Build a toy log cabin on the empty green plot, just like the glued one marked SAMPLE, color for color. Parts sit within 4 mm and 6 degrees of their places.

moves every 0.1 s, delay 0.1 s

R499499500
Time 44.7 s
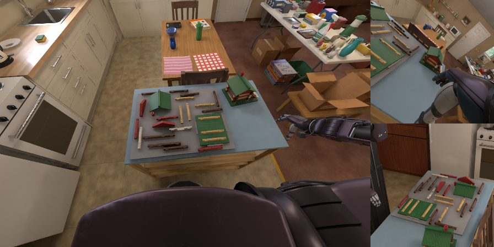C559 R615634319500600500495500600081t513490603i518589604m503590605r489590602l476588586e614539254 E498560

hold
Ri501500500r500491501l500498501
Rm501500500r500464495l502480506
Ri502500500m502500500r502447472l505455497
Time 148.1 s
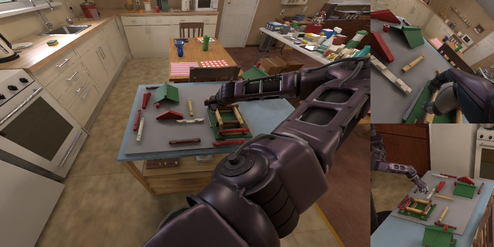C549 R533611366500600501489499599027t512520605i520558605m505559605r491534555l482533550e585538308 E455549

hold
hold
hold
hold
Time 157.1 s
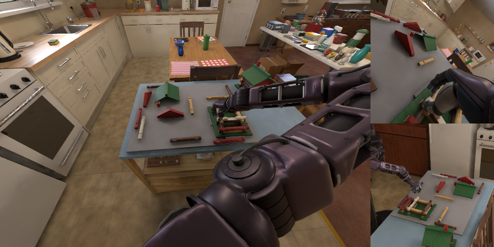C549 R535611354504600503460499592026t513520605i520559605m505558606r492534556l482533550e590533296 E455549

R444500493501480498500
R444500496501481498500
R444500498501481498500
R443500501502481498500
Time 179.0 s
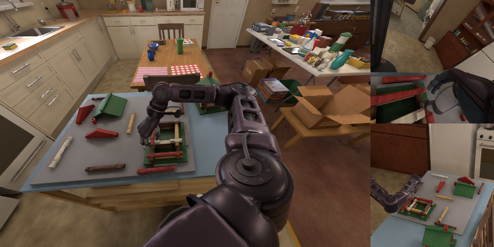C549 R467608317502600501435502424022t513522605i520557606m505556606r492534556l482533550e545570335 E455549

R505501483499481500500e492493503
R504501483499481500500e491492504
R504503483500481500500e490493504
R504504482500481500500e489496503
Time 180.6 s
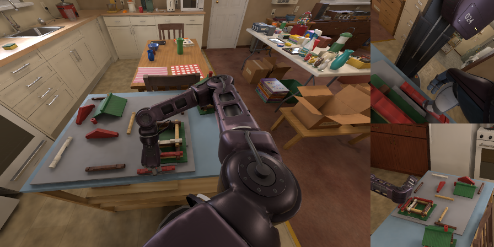C549 R473622298500600500512500401022t513522605i520557606m505556606r492534556l482533550e528564339 E455549

hold
R500503499
R500507498500501500500
R500511498
R500513498
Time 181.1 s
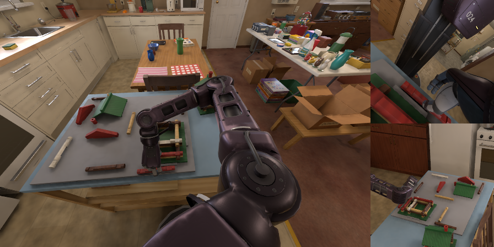C549 R473624298500600500511500401022t513522605i520557606m505556606r492534556l482533550e528564339 E455549

R500512499
R500510498
R500506496
R500502495
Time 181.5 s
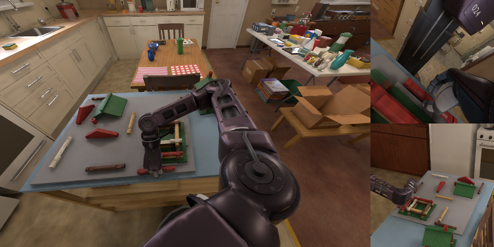C549 R473628297500600500511500401022t513522605i520557606m505556606r492534556l482533550e528567339 E455549

R500500494
R501500494
R500502496
R500504498
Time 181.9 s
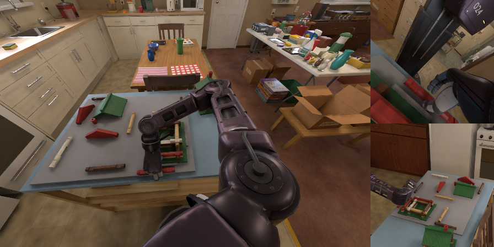C549 R474629296500600500511500401022t513522605i520557606m505556606r492534556l482533550e528568339 E455549

hold
R500501500
hold
Rt500506500i500493500m500494500
hold
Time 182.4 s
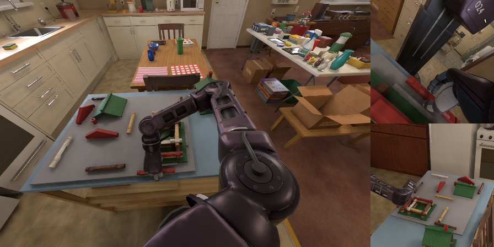C549 R474630296500600500511500401022t513522605i520557606m505556606r492534556l482533550e527568339 E455549

Rt500506500i500493500m500494500
Rt500504499i500497499m500499499
Rt501510497i499495498m500497498r500500498l500500499
Rt501515495i499493497m499495497l501500498
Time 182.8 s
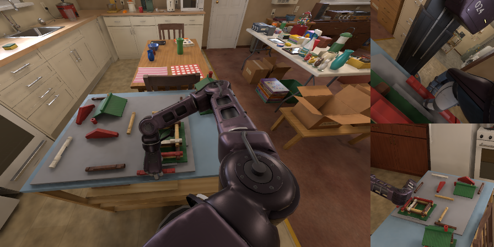C549 R474630296500600500511500401015t513524605i520552606m506552606r492534556l482533550e528568339 E455549

R499496499t501515495m499494497r500500497
R499487499i499492497l501500498
R500478500500504500500r500500498l501500498
R501471501500509500500r500500498l500500498
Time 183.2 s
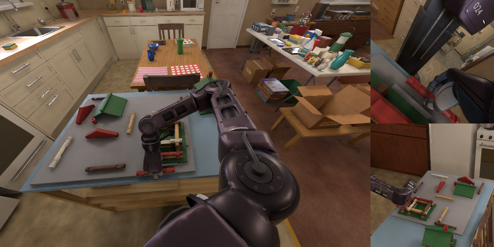C549 R473628296500600500511500401014t512526605i520552606m505552605r492534553l483533548e528567339 E455549

R502472503500514500500e518484500
R503476504500517500500t502514496r500500498l500500498e523485499
R503480507500519500500e523488497
R503482509500519500500r500500498l500501498
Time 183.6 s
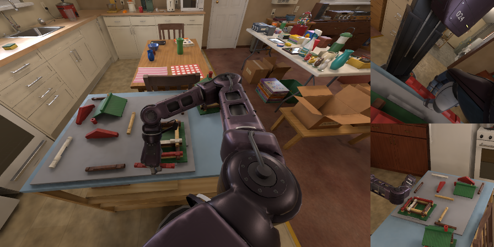C549 R474617297500600500493500400013t512526605i520552605m505552605r492533551l482533546e535561339 E455549

R504484511500519500500
R505486513500519500500
R505488514500519500500t503515495i498493498r500501499l500501499
R506491516500519500500
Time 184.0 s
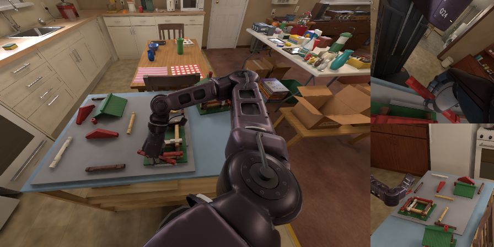C549 R476610302500600500466500406014t512526605i520551605m505552605r492533549l482534544e545558337 E455549

R506493517500520500500
R507495518500520500500
R507496518500519500500t502514496m500494498r500501499
R507498518501519500500
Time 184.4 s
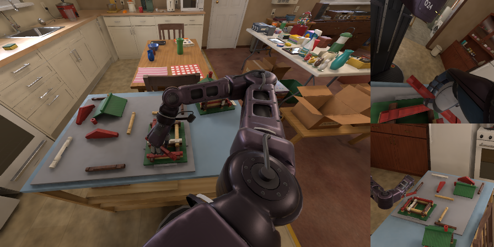C549 R478607309500600500442500419013t513526605i520552606m505552605r492534548l482535543e555557333 E455549

R507499518501519500500
R507500518500519499500
R507500519500519500500t501514495i499491497r499501499
R507500519500519500500
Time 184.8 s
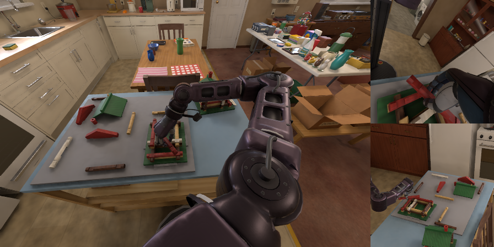C549 R481607317500600500422500438014t513526605i520552606m505552605r492535547l482535543e563557329 E455549

R507500518500520500500
R506501518501519500500
R506502518501519500500
R506503518500519500500
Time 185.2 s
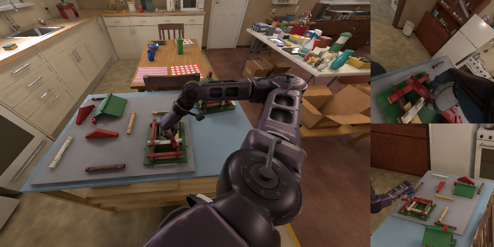C549 R484607325500600500408500462013t513526604i520552606m505552605r491536547l482535543e569556325 E455549

R507505518500518500500
R507509519500516500500
R506512516501512499500
R504514511501506499500
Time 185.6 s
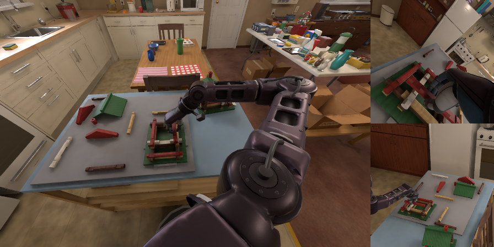C549 R487609333500600500401500486013t513526604i520552606m505552605r491536547l482535543e573556322 E455549

R501511505500502500500
hold
hold
hold
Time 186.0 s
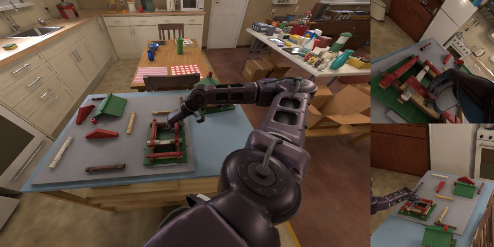C549 R489614336500600500400500492013t513526604i520552606m505552605r491536547l482535543e573557322 E455549

hold
R500504499502499500500
R500509498503498499500
R499509498
R499507499
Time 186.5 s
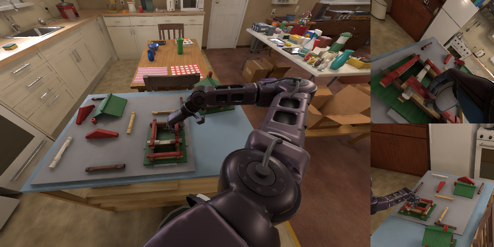C549 R489616336501600502400501491013t513526604i520552606m505552605r491536547l482535543e573557322 E455549

R499506500
R500504500
hold
R499500499
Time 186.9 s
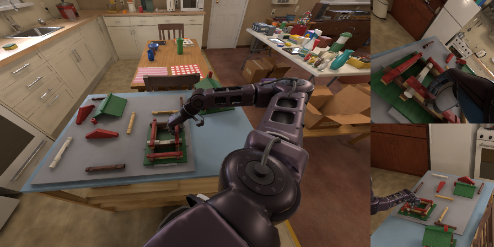C549 R489618336501600502400501490013t513526604i520552606m505552605r491536547l482535543e573557323 E455549

R499500499
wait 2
Rt501507498i499496499m500497499
Rt500499500i500499500m500499500
Rt500498500i500502500m500502500
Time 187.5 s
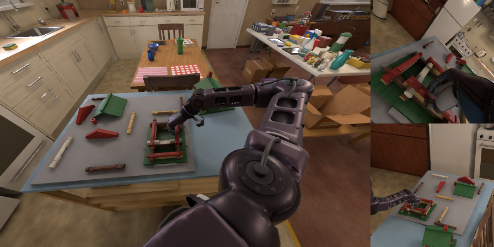C549 R489618336501600502400501490014t512525604i520552606m505552605r491536547l482535543e573557323 E455549

Rt500496500i500504500m500504500
Rt500495500i500507500m500507500r500500501l500500501
Rt500497500i500505500m500505500r501497503l500499503
Rr500498505
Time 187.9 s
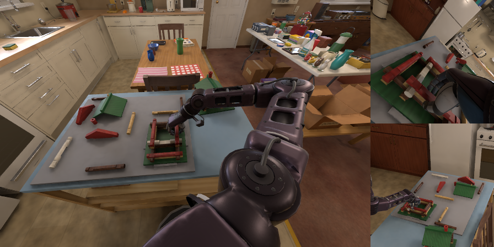C549 R489618336501600502400501490025t512520605i520558606m505557605r491536547l482535544e573557323 E455549

Rr500499503l501499504
R499496499r500500502l500500503
R499488499r500500502
R500482506
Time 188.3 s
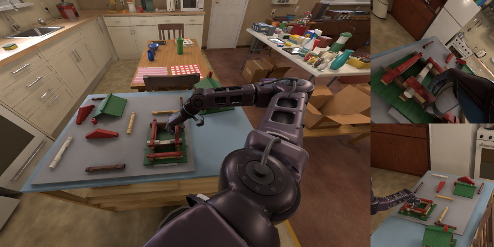C549 R489617336501600502400501490027t512520604i520559606m505559605r492534552l482534548e573557323 E455549

R501479518r500500502l500500501
R503483533r500500502
R504489544499500500500
R504495550r500500502l501499501
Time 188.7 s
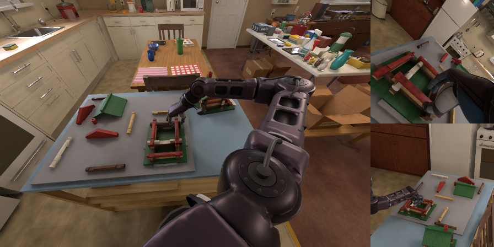C549 R490610346501600502400501490027t512520604i520559606m505559605r492534554l481534549e572557323 E455549

R504497552
R504500552500500500500
R504502552500500501500e474500517
R504506551500501501500e469500518
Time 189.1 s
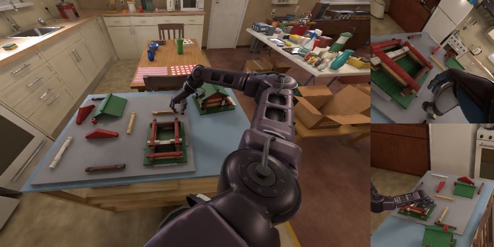C549 R492609367500600500401500490027t512520604i520559606m505559605r492533556l482533550e565557328 E455549

R504510551500501500500
R504517543
R503524533
R502525521
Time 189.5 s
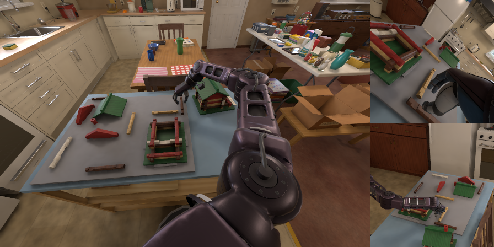C549 R493614387499600499400499490027t512520604i520559606m505559605r492533556l482533550e550559335 E455549

R501520510
R500513502
R500506499
hold
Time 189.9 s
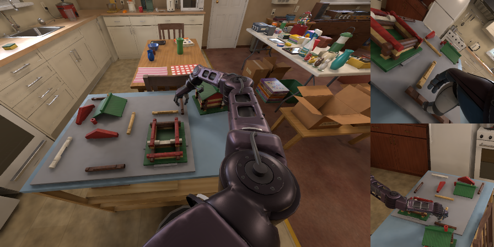C549 R494622391500600499400500491027t512520604i520559606m505559605r492533556l482533550e542564337 E455549

hold
hold
R500503499
R500507499500501500500
R500512499
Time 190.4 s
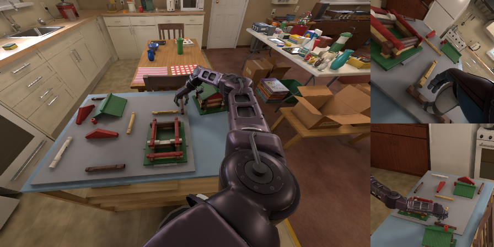C549 R494623391500600500400500491027t512520604i520559606m505559605r492533556l482533550e542564337 E455549

R500515499
R500514499
R500511498
R500506498
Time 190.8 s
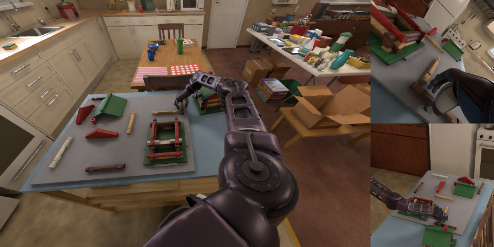C549 R494629391500600500400500491027t512520604i520559606m505559605r492533556l482533550e540567337 E455549

hold
hold
Rt500505500i500494500m500495500
hold
Rt500505500i500494500m500495500
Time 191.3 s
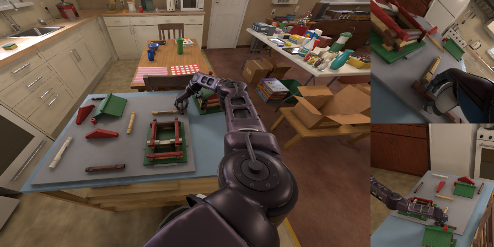C549 R494630391500600500400500491024t512521605i520558606m505558605r492533556l482533550e540568337 E455549

Rt500504500i500494500m500494500
Rt500502500i500498500
R500499499t501505499i499497499m500498499r500500499
Rt501511497i499495498m500497498r500500498l500500498
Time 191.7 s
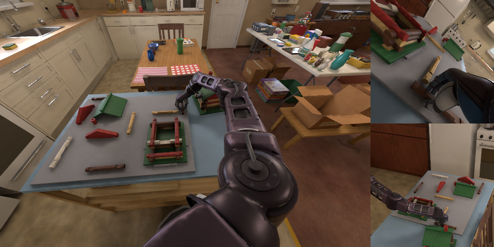C549 R494630391500600500400500491016t512524605i520552606m505552606r492533556l482533550e540568337 E455549

Rt502515495i499493497m500495497r500500497
R500498498l501500498
R500490498t501514495i499492497m499493497r500500498l501500498
R500480499501501500500t501514496r500500498
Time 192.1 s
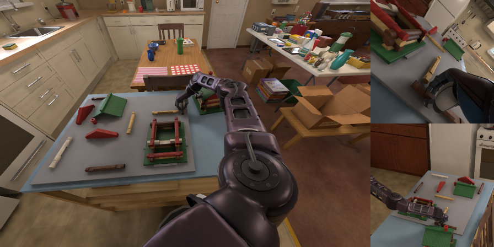C549 R494630391500600500400500491014t513526604i520552605m506552605r492533553l482533548e540568337 E455549

R500467498501507500500r500500498l500500498
R501458498500513500500e525476496
R503453497500517500500m500493497r500500498l500500498
R505454496500518500500
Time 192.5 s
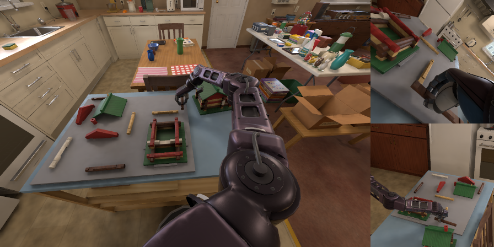C549 R494618391500600500400500501014t512526604i520551605m505552605r492533551l482533546e547561336 E455549

R510461492500518500500
R515472488499516500500r500501498l500501499
R517485488500511500500
R514495490500506500500
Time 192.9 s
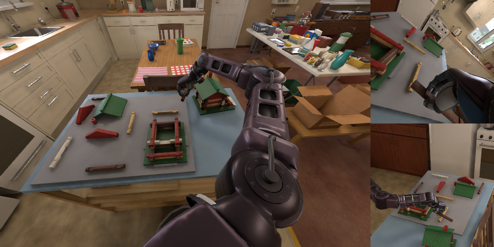C549 R498603389500600500403500525014t512526604i520551605m505552605r492533549l482533544e559555331 E455549

R508499494
hold
hold
hold
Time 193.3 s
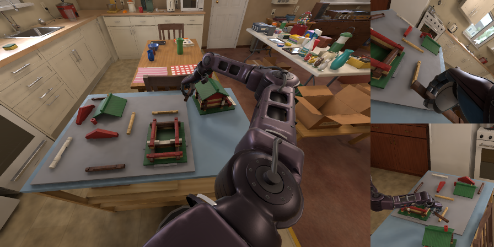C549 R502601386500600500405500530014t512526604i520551605m505552605r492534548l482534544e564555328 E455549

B501503500
B505511500
B511522500
B517533500
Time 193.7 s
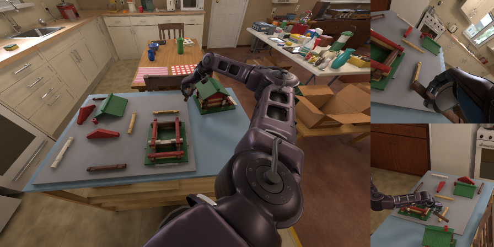C549 R501602386500600500405500530014t512526604i520551605m505552605r492534548l482534544e564555328 E455549

B523543501
B526550501
B528555500
B529557500
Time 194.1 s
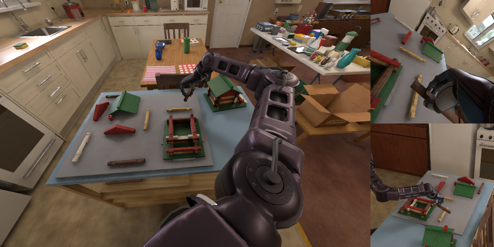C549 R502601386500600500405500530014t512526604i520551605m505552605r492534548l482534544e567555329 E455549

B529557500
B527553501
B524548501
B520539500
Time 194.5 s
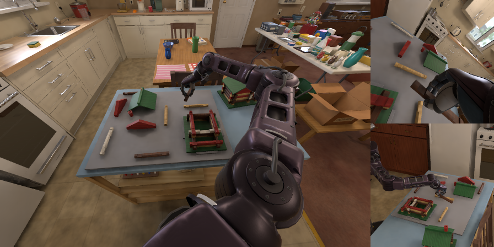C549 R502601387501600500405501530014t512526604i520551605m505552605r492534548l482534544e568555330 E455549

B516530500
B510519500
hold
hold
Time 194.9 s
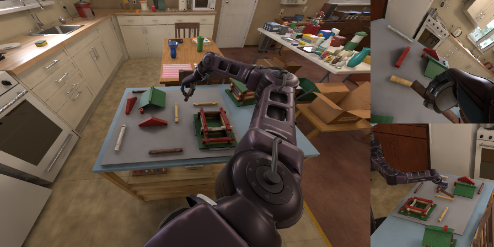C549 R503602387501600500405501530014t512526604i520551605m505552605r492534548l482534544e566555329 E455549

hold
hold
hold
hold
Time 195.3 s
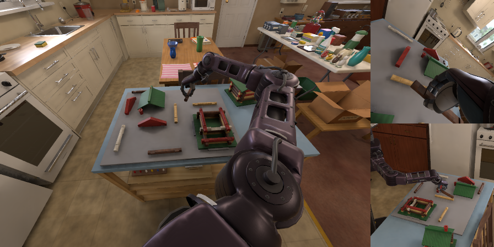C549 R502602386500600500405500530014t512526604i520551605m505552605r492534548l482534544e564555328 E455549

hold
hold
R504499496500502500500
R508499493500505500500
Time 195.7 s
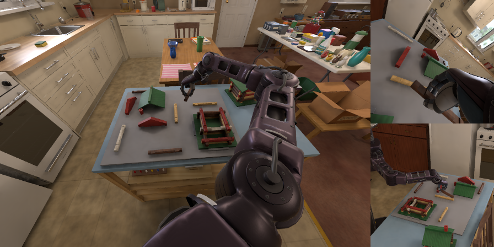C549 R502602386500600500405500530014t512526604i520551605m505552605r492534548l482534544e564555328 E455549

R511499492500510500500
R512499492500514500500
R513499491500517500500
R512499491500518500500
